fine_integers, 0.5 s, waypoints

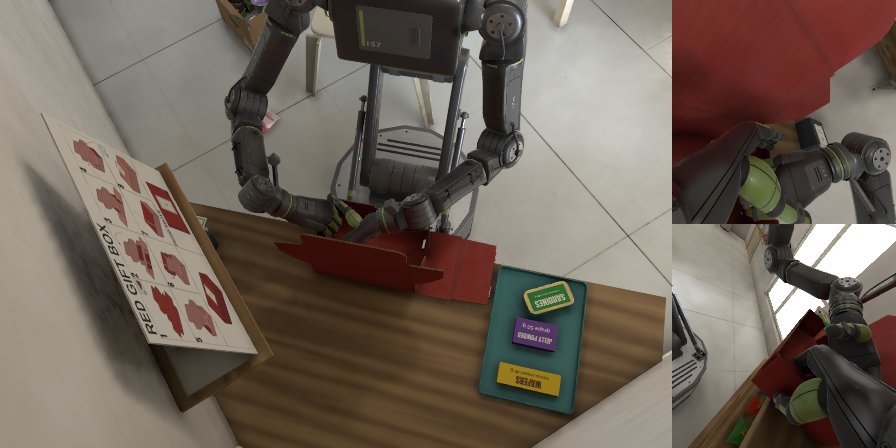R 444 -95 872, -1 14 -99, -19 97 14, 4, tips 16 40 122, 20 60 125, 4 57 124, -13 55 121, -27 57 109. L 477 -85 961, -26 -96 -12, -92 20 33, 96, tips 15 12 123, 21 -106 124, 5 -108 125, -4 -99 123, -28 -103 103. Base. Camera 1025 225 2315, -37 -19 -91, -25 96 -9
44381,-9534,87191,-2936,31167,2192,378,1563,3972,12244,2047,5965,12494,423,5734,12424,-1258,5546,12076,-2742,5650,10888,47712,-8485,96141,12863,-11839,7170,9600,1538,1197,12280,2107,-10572,12421,549,-10819,12543,-359,-9902,12307,-2785,-10328,10283,0,0,0

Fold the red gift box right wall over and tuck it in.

44265,-9448,86828,-2995,31222,2211,7,1287,5291,11741,2023,4872,12103,455,5147,12140,-1238,5398,12011,-2735,5646,10890,47501,-8527,94671,13057,-11586,6675,9600,1526,1272,12234,2111,-10535,12473,394,-10619,12564,-3316,-12318,11283,-2804,-10491,10249,-7,20,4
